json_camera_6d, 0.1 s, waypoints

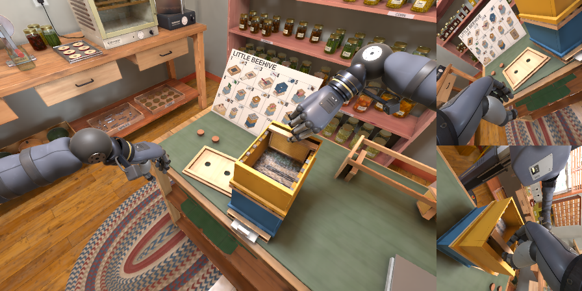R 199 -26 526, -39 42 82, -60 56 -57, 5, tips 15 33 124, 15 61 125, 7 45 62, -10 43 56, -22 42 51. L -179 83 595, 0 69 72, -62 57 -54, 24, tips 15 -27 124, 21 -66 125, 4 -66 125, -12 -67 122, -28 -68 109. Base. Camera 1420, 0 -69 -72
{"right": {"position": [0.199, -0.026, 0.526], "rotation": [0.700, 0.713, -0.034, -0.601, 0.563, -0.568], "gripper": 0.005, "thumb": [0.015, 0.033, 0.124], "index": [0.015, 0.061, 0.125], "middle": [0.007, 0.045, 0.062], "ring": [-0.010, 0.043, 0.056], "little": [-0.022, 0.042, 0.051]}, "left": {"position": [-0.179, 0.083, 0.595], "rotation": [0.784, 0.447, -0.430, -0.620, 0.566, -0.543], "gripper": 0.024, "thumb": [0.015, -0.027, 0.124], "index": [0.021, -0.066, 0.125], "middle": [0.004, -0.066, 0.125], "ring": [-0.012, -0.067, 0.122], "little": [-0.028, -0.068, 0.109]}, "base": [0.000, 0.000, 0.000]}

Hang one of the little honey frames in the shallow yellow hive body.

{"right": {"position": [0.198, -0.023, 0.531], "rotation": [0.728, 0.685, -0.023, -0.599, 0.621, -0.506], "gripper": 0.000, "thumb": [0.016, 0.045, 0.120], "index": [0.017, 0.051, 0.122], "middle": [0.007, 0.045, 0.062], "ring": [-0.010, 0.043, 0.056], "little": [-0.021, 0.041, 0.051]}, "left": {"position": [-0.179, 0.083, 0.595], "rotation": [0.783, 0.453, -0.426, -0.622, 0.573, -0.535], "gripper": 0.023, "thumb": [0.015, -0.028, 0.124], "index": [0.021, -0.066, 0.125], "middle": [0.004, -0.066, 0.125], "ring": [-0.012, -0.067, 0.122], "little": [-0.028, -0.068, 0.109]}, "base": [0.000, 0.000, 0.000]}
